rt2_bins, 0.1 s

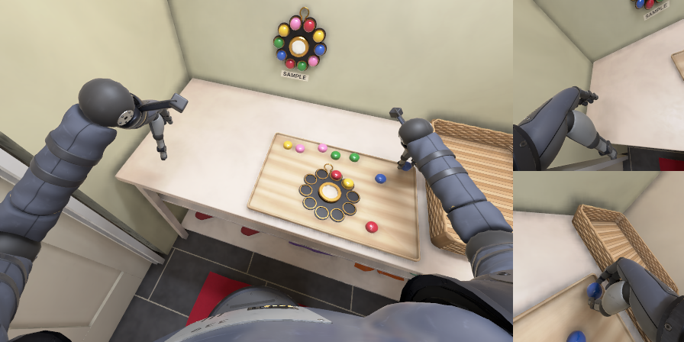R 491 -567 853, 0 0 -100, 7 -100 0, 16, tips 15 25 125, 15 68 126, 7 44 70, -10 40 62, -21 40 56. L 536 169 1046, 0 0 -100, -100 0 0, 96, tips 15 12 123, 21 -106 124, 4 -106 125, -13 -107 122, -28 -104 102. Camera 120 -9 1480, 55 -7 -83, -13 -99 0

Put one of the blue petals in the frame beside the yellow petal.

0 122 144 129 128 128 135 251 128 128 128 128 128 128 128 128 127 128 128 127 128 128 127 128 128 128 128 128 128 0 128 128 128 128 128 128 128 128 128 128 128 128 128 128 128
